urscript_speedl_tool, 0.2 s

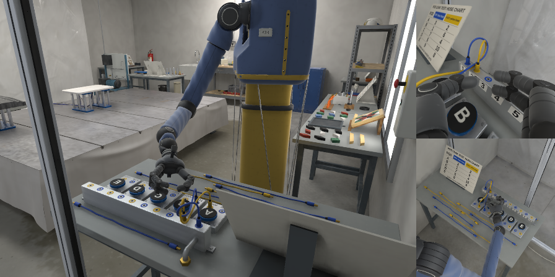R -120 479 809, 18 23 -96, -97 -14 -22, 26, tips 0 -26 159, 15 23 160, -15 23 160. Base. Camera 605, 0 34 94, 100 0 0

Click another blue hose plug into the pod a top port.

speedl(in_tool([-0.005, 0.012, -0.159, -0.29, -0.47, -0.38]), a=5)
rq_move(214)
set_thumb([0.000, 0.000, 0.000])
set_index([0.000, 0.000, 0.000])
set_middle([0.000, 0.000, 0.000])
set_base([0.000, 0.000, 0.00])
